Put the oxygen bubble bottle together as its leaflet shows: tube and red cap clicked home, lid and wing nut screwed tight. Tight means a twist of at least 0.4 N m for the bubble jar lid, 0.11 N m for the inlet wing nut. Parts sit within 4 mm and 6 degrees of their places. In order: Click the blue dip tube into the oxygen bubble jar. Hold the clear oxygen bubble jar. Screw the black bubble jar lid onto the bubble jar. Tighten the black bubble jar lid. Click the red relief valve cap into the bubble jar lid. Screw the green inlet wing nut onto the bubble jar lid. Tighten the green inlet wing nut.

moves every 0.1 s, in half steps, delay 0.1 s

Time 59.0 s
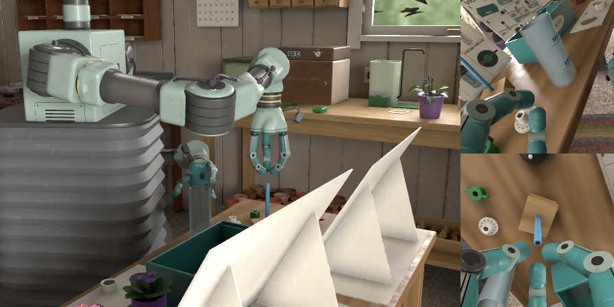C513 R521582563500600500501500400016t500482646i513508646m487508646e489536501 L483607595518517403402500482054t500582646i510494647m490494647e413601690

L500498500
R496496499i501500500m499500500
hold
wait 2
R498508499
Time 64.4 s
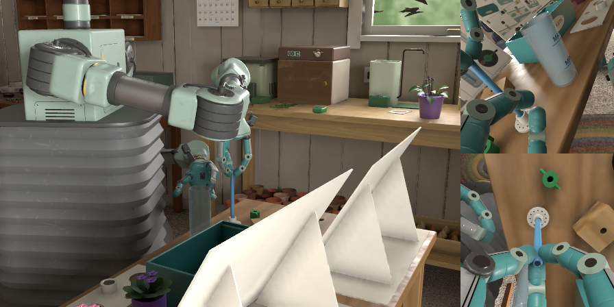C513 R500589583501600501538501408004t500490646i509505646m491505646e492541513 L484607595518517403402500482054t500582646i510494647m490494647e413600690

R498512499
R498512499
R498512499
R498512499
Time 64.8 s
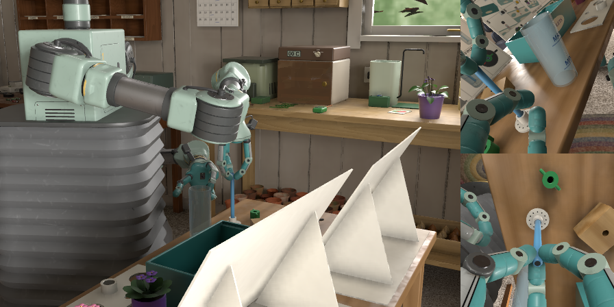C513 R500592583501600502538501408004t500490646i509505646m491505646e492542513 L484607595518517403402500482054t500582646i510494647m490494647e413600690

R497512497
R497516497
R497520497
R498524499i480488486m520490487
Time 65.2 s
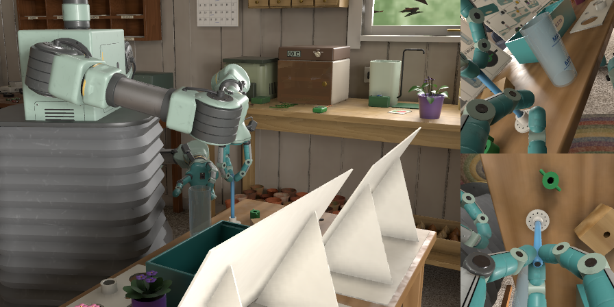C513 R500593583501600502538501408003t500490646i509505646m491504646e492543513 L483607595518517403402500482054t500582646i510494647m490494647e413600690

R498498499500500500500
hold
hold
Rt500515491m520489486
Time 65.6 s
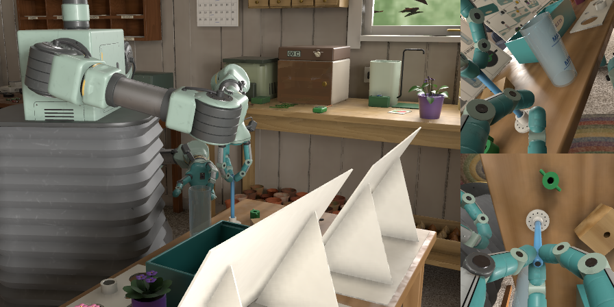C513 R500593583502600502538501408004t500491646i509505646m491505646e492543513 L484607595518517403402500482054t500582646i510494647m490494647e414601690

hold
hold
R497480497
R497454497 L500498497
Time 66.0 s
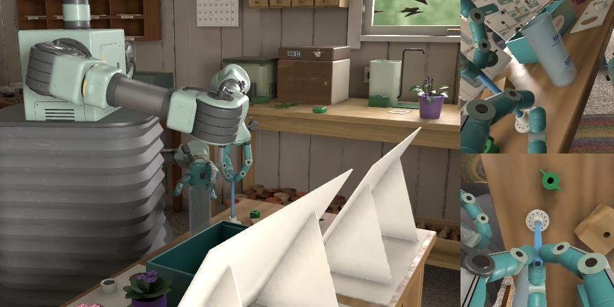C513 R500593583501600502538501408004t500490646i509505646m491505646e492543513 L484607595518517403402500482054t500582646i510494647m490494647e413600690

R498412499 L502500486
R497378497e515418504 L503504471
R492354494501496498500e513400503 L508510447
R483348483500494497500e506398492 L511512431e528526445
